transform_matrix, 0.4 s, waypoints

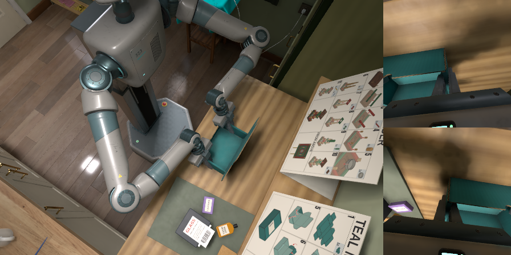R 568 -203 923, 47 -1 -88, 2 100 0, 9. L 572 17 933, 47 0 -88, 2 100 1, 9. Base. Camera 619 -446 2053, -20 30 -93, 85 52 -1
right matrix: -0.885 0.021 0.466 0.568 0.017 1.000 -0.012 -0.203 -0.466 -0.003 -0.885 0.923; gripper: 0.009
left matrix: -0.880 0.019 0.474 0.572 0.022 1.000 0.000 0.017 -0.474 0.010 -0.880 0.933; gripper: 0.009
base: 0.000 0.000 0.000

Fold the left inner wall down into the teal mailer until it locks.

right matrix: -0.881 0.016 0.472 0.568 0.013 1.000 -0.010 -0.201 -0.472 -0.003 -0.882 0.920; gripper: 0.030
left matrix: -0.884 0.015 0.468 0.572 0.016 1.000 -0.002 0.016 -0.468 0.006 -0.884 0.930; gripper: 0.030
base: -0.001 0.000 0.000
